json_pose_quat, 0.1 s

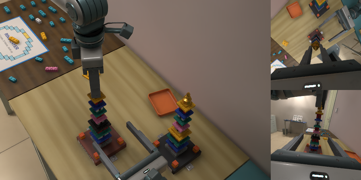R 485 -186 897, 13 99 0, 99 -13 0, 107. L 496 -106 1038, 0 1 -100, -59 -81 0, 33. Camera 170 -571 1674, 47 46 -75, 71 -70 2
{"right": {"position": [0.485, -0.186, 0.897], "rotation": [0.465, -0.531, -0.469, -0.530], "gripper": 0.107}, "left": {"position": [0.496, -0.106, 1.038], "rotation": [0.003, -0.951, 0.309, 0.002], "gripper": 0.033}}

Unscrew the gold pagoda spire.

{"right": {"rotation": [0.465, -0.531, -0.470, -0.530]}, "left": {"position": [0.496, -0.106, 1.037], "rotation": [0.003, -0.814, 0.581, 0.002]}}
